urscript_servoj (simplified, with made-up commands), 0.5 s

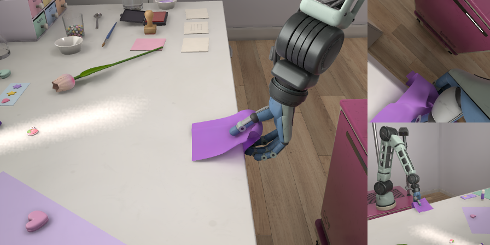R joints -46 10 -17 142 -21 13 -131, 659 100 734, 82 2 -58, -58 1 -82, 25, tips 13 9 106, 18 46 104, 3 48 104, -10 44 102, -23 56 91. Camera 732 734 1182, 6 -84 -54, -100 -4 -4
servoj([-0.7971, 0.1738, -0.2902, 2.4732, -0.3625, 0.2346, -2.2930])
rq_move(176)
set_thumb([0.013, 0.009, 0.106])
set_index([0.018, 0.046, 0.104])
set_middle([0.003, 0.048, 0.104])
set_ring([-0.010, 0.044, 0.102])
set_little([-0.023, 0.056, 0.091])

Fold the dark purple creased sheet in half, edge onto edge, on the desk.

servoj([-0.8068, 0.1526, -0.2912, 2.4764, -0.3706, 0.2533, -2.2811])
rq_move(181)
set_thumb([0.013, 0.009, 0.107])
set_index([0.017, 0.043, 0.103])
set_ring([-0.011, 0.044, 0.102])
set_little([-0.023, 0.057, 0.092])
